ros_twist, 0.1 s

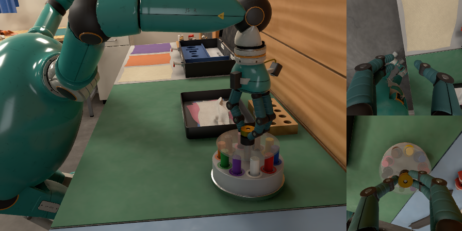R 298 -701 125, 1 0 -100, -4 -100 0, 20, tips 0 -19 145, 12 17 146, -12 20 146. L 426 245 232, 1 0 -100, 71 -71 0, 42, tips 0 30 146, 12 -29 147, -12 -29 146. Base. Camera -164 -1115 433, 51 76 -40, 81 -58 -7

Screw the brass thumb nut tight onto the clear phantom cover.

right_twist: {linear: {x: 0.001, y: 0.001, z: -0.009}, angular: {x: 0.00, y: -0.01, z: -0.16}}
right_gripper: {position: 0.005}
right_thumb: {thumb_x: 0.000, thumb_y: 0.000, thumb_z: 0.000}
right_index: {index_x: 0.000, index_y: 0.000, index_z: 0.000}
right_middle: {middle_x: 0.000, middle_y: 0.000, middle_z: 0.000}
left_twist: {linear: {x: 0.000, y: 0.000, z: 0.000}, angular: {x: 0.00, y: 0.00, z: 0.00}}
left_gripper: {position: 0.042}
left_thumb: {thumb_x: 0.000, thumb_y: 0.000, thumb_z: 0.000}
left_index: {index_x: 0.000, index_y: 0.000, index_z: 0.000}
left_middle: {middle_x: 0.000, middle_y: 0.000, middle_z: 0.000}
cmd_vel: {linear: {x: 0.000, y: 0.000}, angular: {z: 0.00}}
